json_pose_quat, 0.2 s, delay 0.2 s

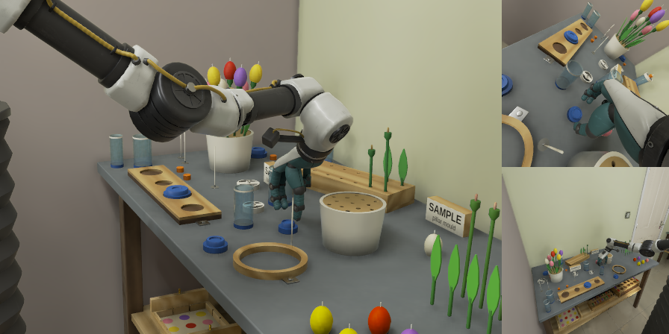R 487 -486 48, 0 0 -100, 71 70 0, 50, tips 15 14 125, 23 79 125, 6 79 126, -10 40 66, -21 39 59. Base. Camera -781 -861 523, 90 32 -29, 34 -94 1
{"arm": {"position": [0.487, -0.486, 0.048], "rotation": [0.001, 0.384, 0.923, 0.000], "gripper": 0.050, "thumb": [0.015, 0.014, 0.125], "index": [0.023, 0.079, 0.125], "middle": [0.006, 0.079, 0.126], "ring": [-0.010, 0.040, 0.066], "little": [-0.021, 0.039, 0.059]}, "base": [0.000, 0.000, 0.000]}

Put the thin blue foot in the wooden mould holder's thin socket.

{"arm": {"position": [0.486, -0.486, 0.017], "thumb": [0.015, 0.014, 0.124], "middle": [0.007, 0.080, 0.125], "ring": [-0.010, 0.040, 0.067]}}
